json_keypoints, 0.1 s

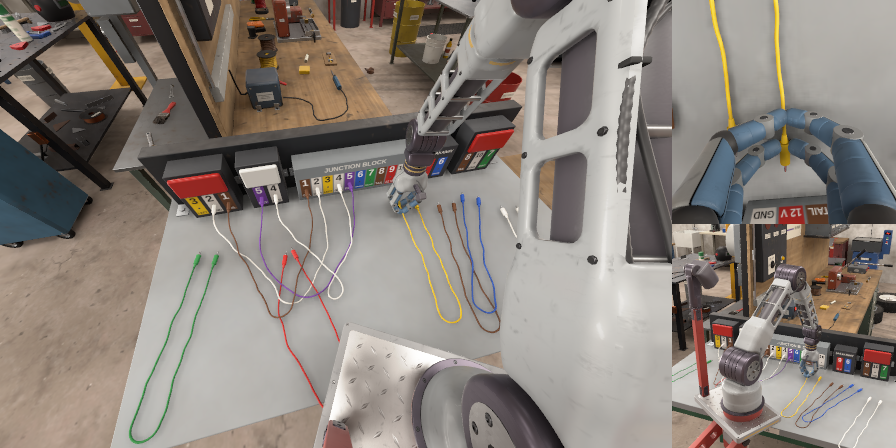R 751 134 25, -5 -2 -100, -42 91 0, 0, tips 19 -3 143, 18 9 144, -18 11 146, -18 -11 145. Base. Head 16 55. Camera 243 210 594, 55 16 -82, 28 -96 0
{"arm": {"points": [756.8, 136.1, 144.4, 755.2, 125.0, 24.5, 746.7, 143.1, 24.6], "thumb": [18.7, -2.8, 143.2], "index": [18.4, 8.6, 143.9], "middle": [-18.4, 11.3, 145.6], "ring": [-18.4, -10.7, 145.4]}, "base": [0.0, 0.0, 0.000], "head": [0.282, 0.962]}

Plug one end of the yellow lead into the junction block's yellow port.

{"arm": {"points": [751.0, 146.5, 169.5, 749.9, 135.4, 49.6, 741.5, 153.6, 49.7], "thumb": [18.7, 3.0, 140.3], "index": [18.4, -2.4, 139.0], "middle": [-18.4, -2.8, 139.5], "ring": [-18.4, 4.2, 138.4]}, "base": [0.2, 0.1, 0.000]}
